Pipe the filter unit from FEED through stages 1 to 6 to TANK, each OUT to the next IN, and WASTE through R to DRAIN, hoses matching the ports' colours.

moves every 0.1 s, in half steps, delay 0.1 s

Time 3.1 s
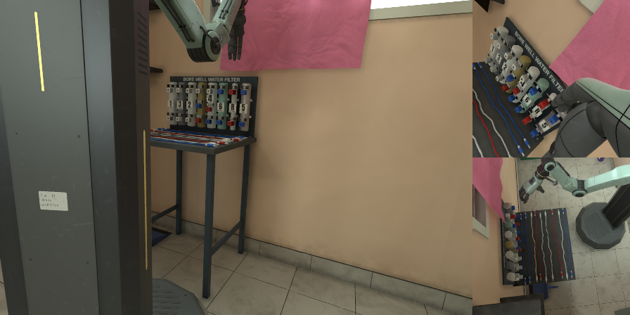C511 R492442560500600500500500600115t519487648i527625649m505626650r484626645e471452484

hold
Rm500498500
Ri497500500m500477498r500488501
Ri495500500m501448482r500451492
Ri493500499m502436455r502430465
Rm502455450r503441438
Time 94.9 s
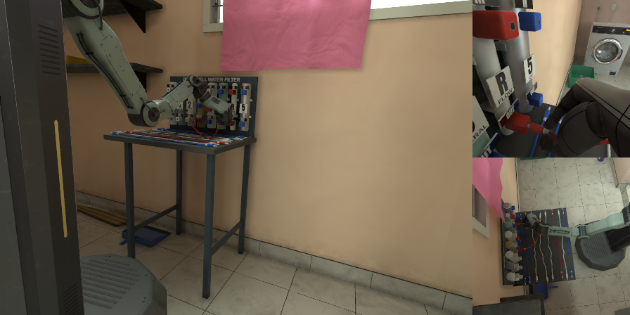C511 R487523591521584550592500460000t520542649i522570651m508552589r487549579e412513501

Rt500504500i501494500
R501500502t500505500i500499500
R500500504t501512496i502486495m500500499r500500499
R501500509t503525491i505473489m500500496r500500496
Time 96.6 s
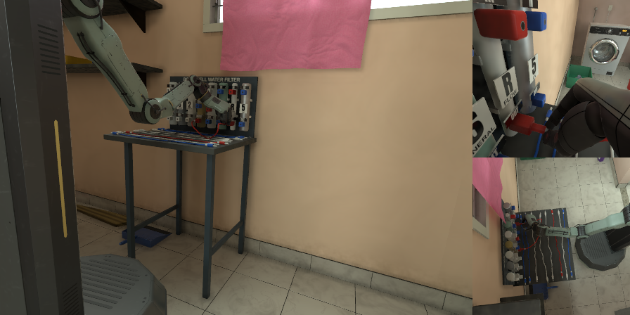C511 R488523593523585548591500458000t517547648i521568651m508554576r486551568e412511504

R500502504
R502502499
R501502495
hold
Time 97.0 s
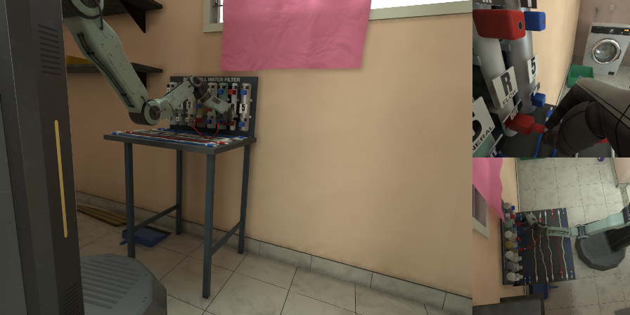C511 R488523593522584550591500459000t518547648i522568651m508554576r486551568e412512502

R501502497
hold
R501502497
Rr500501499
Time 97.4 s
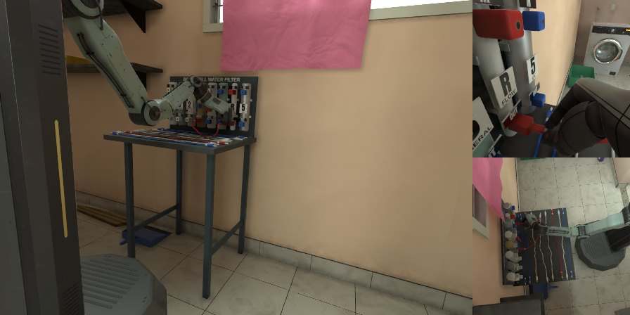C511 R488523592522584550591500460000t518547648i522567651m508554576r486551568e412512502

R500500496t504523490i505474488m500500502r500500502
R498500497t502507497i502491496m500499509r500498507
R497500495t501496500i500503499m500499507r500498508
R496498493t501494500i500505499m500499510r500499507
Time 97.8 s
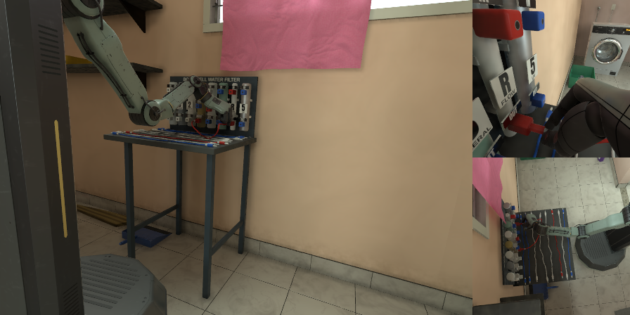C511 R489523592522584550592500460000t519545648i522568651m508553582r487550572e412513502

R497492490t500495501i499505500r500499506
R495480487
R490462475t500499500i500501500
R487446466498498501500t500501500i500499500
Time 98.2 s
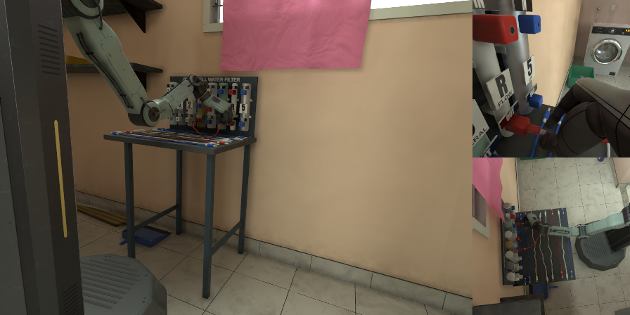C511 R487520589522584550592500460004t520540649i521573650m508552589r487548580e412513501

R501438462488486503500
R518438464477470504500
R531452470472458507500
R538470478469454506500
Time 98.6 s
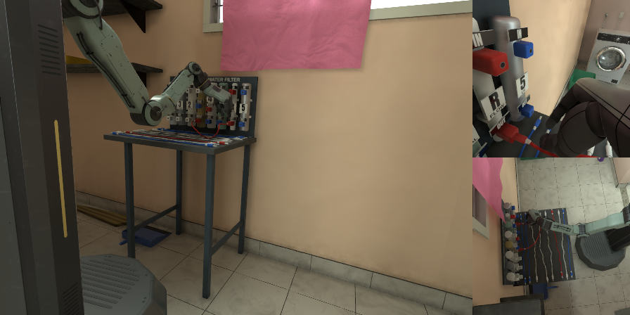C511 R488508581513590543597498474002t520541649i521572650m508552589r487548580e418510502

R540480482470450504500
R538486483471448503500
R538494483475448501500
R538504483476448498500
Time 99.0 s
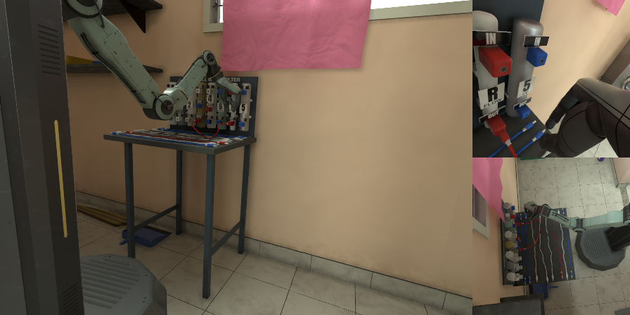C511 R496504576497597523599500512002t520541649i521572650m508552589r487548580e429504502

R537514483479446496500
R534522483481446495500
R535534480484446493500
R536546479486444492500
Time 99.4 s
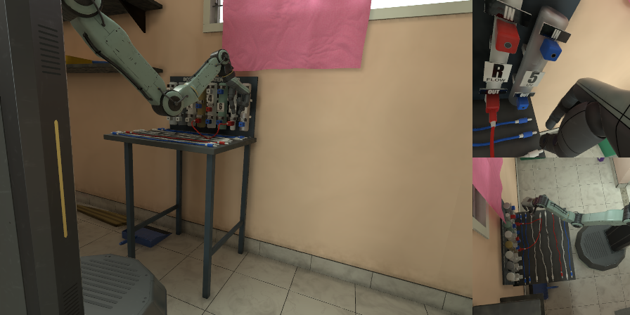C511 R504508572494600505586502551002t520541649i521572650m508552589r487548580e437502499

R537558476490444490500
R537566476493444488500
R538572474495444487500
R536570475497448488500
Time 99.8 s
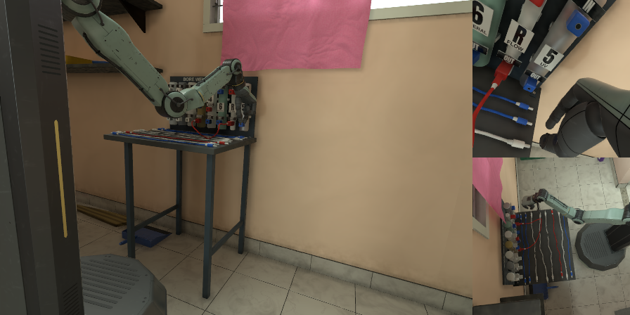C511 R512521566502600496557502582002t520541649i521572650m508552589r487548580e441504491

R522544483501468490500
hold
hold
hold
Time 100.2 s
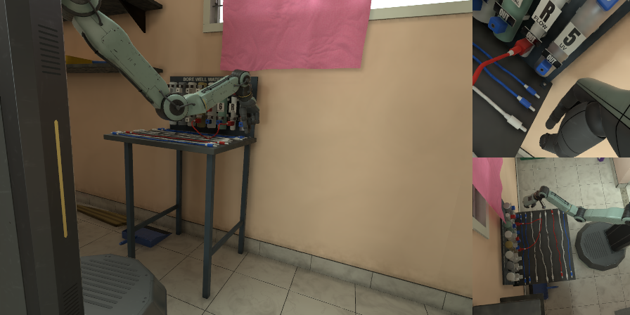C511 R517529563509600497540500592002t520541649i521572650m508552589r487548580e441505488

R482508508t500502500i500498500
R462516517t500504499i500496499
R450518522t501514496i502487496m500500498r500500498
R450516522t500502499i500498499m499500500r500500499
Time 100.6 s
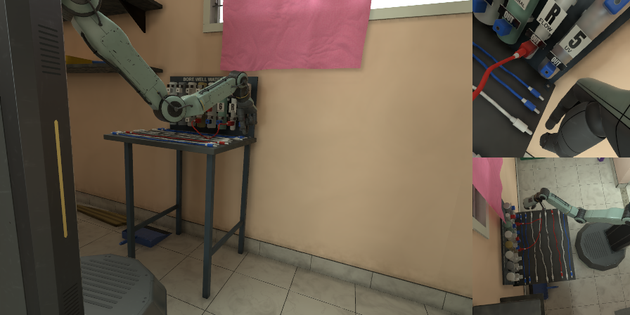C511 R511531566509600497540500592000t520544648i522569650m508552589r487548580e437508488

R454516520t501510497i502491497m500500498r500500498
R455520519t501511496i502490496m500500496r500500496
R465526516t502519492i503482492
R479530508t499494502i498506502m500500503r500500503
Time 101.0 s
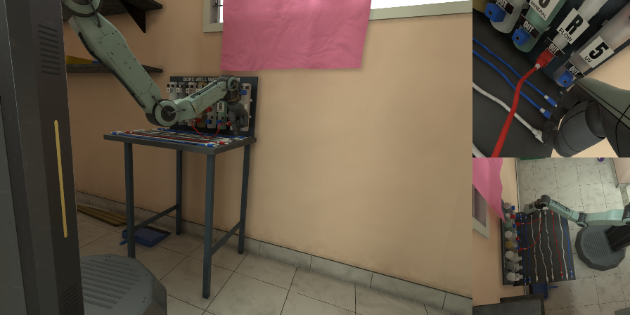C511 R501535570509600497540499592000t520550647i523563648m508552586r487548576e431512488

R498520501t499495502i499505502m500500504r500500504
R511510496t500497501i500504501m500500501r500501501
R512506493t499494501i499503501m500501501r500500501
R511504496497500499500t499495501i500502501
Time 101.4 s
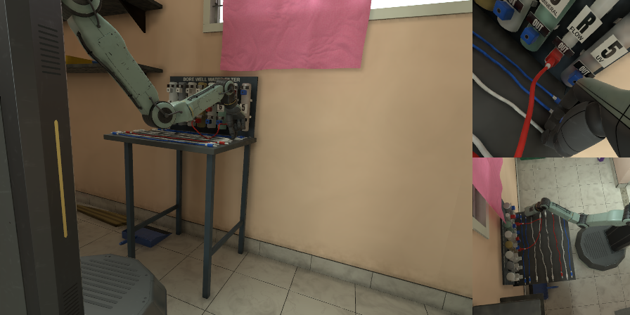C511 R501539570509600497540500592000t520546648i522568649m508552588r487549578e430513488

R518502492493500483500t499496501
R525504488485500467500t500500501m500500501
R527506487480500454500t500501500
R530508487478500450500i499501500
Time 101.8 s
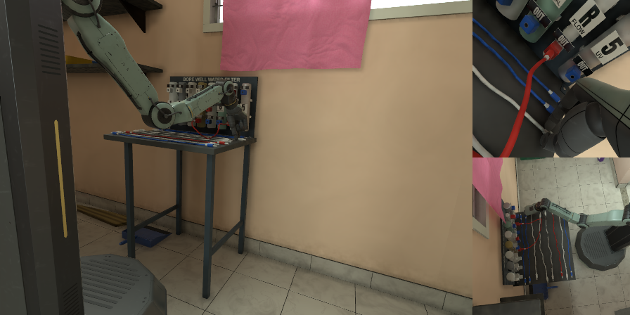C511 R506538568525596489540500592000t519542649i522569650m508553590r487548579e427515488

R526508489480500456500
R520508491483500463500t500501500
R515506494487500473500
R509506495492500482500
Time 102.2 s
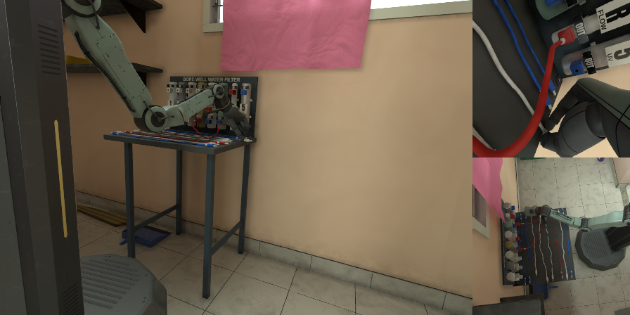C511 R512539565552583477540500592000t519543649i521569650m508553590r487548580e421518487

hold
R502500499
hold
hold
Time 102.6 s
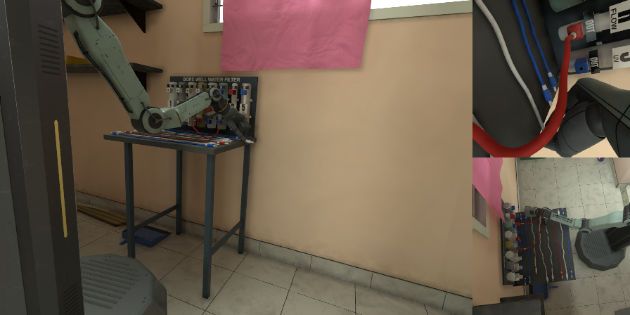C511 R514539565556579476540500592000t519543649i521570650m508553590r487548580e420518487

hold
Rt500499500
R502498499t500496500i499503500
R513500495500500504500t500493500i499507500
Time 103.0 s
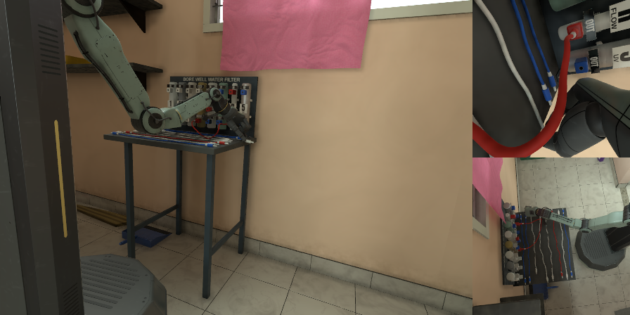C511 R514539565556579476540500592000t519543649i521570650m508553590r487548580e420518487

R523504491502498508500t500493500
R518510494505498509500
R507512496504498507500
R500508500
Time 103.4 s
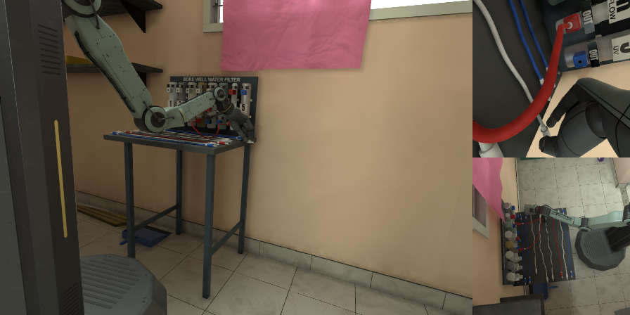C511 R517541564552582478539500592009t519536649i521576650m508553590r487548580e423517487

R498504501
hold
hold
R499498498t500504500i500498500
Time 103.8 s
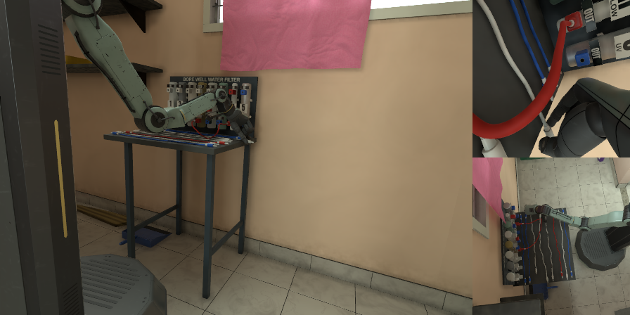C511 R517542564552583478539500592010t519536649i521576650m508553590r487548580e423517487

Rt501507500i501495500
Ri501495500
Rt500506500i501494500
Rt500501500i500498500
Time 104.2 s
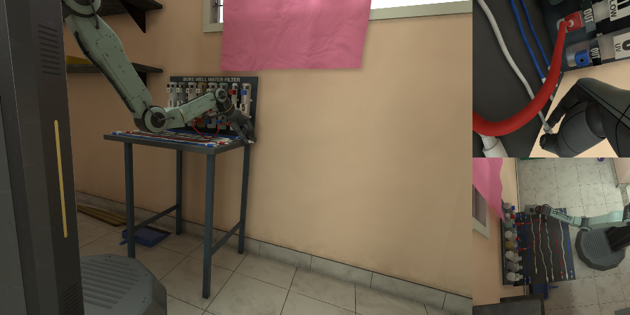C511 R517541563552583478539500592002t520541649i521572651m508553590r487548580e423517486

Rt500507498i501493498m500500498r500500499
Rt501514495i502486495m500499496r500500496
Rt502519493i503481493
Ri503482493m500500496r500500496
